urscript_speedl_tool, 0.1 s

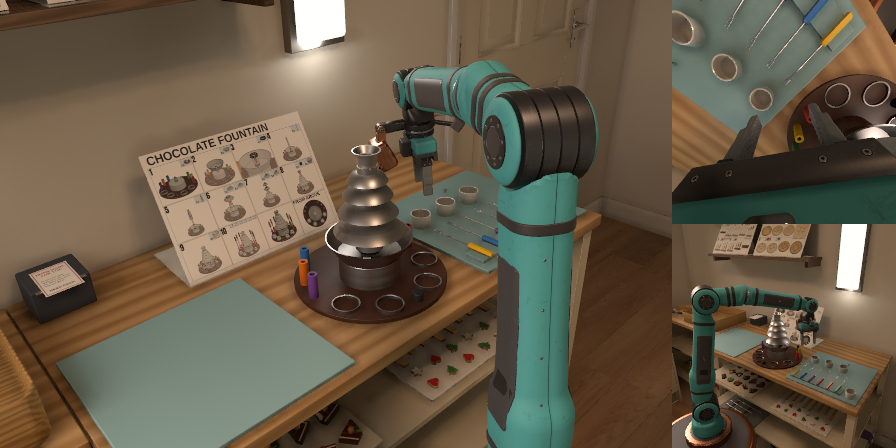R 169 583 1268, 9 100 1, 13 0 -99, 67. Camera 729, -3 47 88, 100 5 0

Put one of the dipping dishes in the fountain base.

speedl(in_tool([-0.018, -0.115, 0.157, -0.01, 0.54, 0.00]), a=5)
rq_move(100)
